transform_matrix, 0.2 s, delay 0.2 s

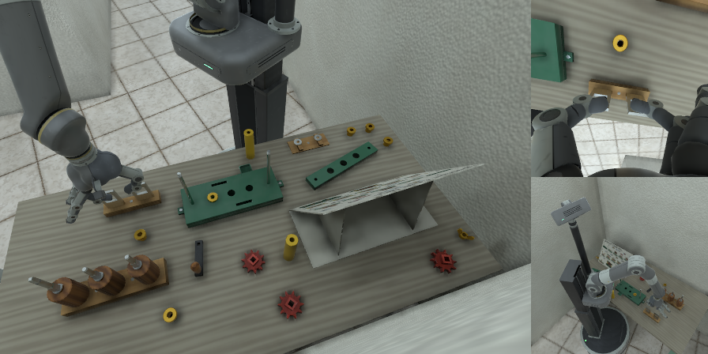R 527 60 120, -1 0 -100, 92 -39 -1, 34, tips 0 -30 158, 30 124 157, 0 27 160, -30 122 159. Base. Camera 540 627 781, -42 -38 -83, -67 74 0
matrix: 0.390 0.921 -0.011 0.527 0.921 -0.390 -0.001 0.060 -0.005 -0.009 -1.000 0.120; gripper: 0.034; thumb: 0.000 -0.030 0.158; index: 0.030 0.124 0.157; middle: 0.000 0.027 0.160; ring: -0.030 0.122 0.159
base: 0.000 0.000 0.000

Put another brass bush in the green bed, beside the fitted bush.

matrix: 0.362 0.932 -0.009 0.555 0.932 -0.362 0.004 0.133 0.001 -0.010 -1.000 0.082; middle: 0.000 0.028 0.161; ring: -0.030 0.125 0.156
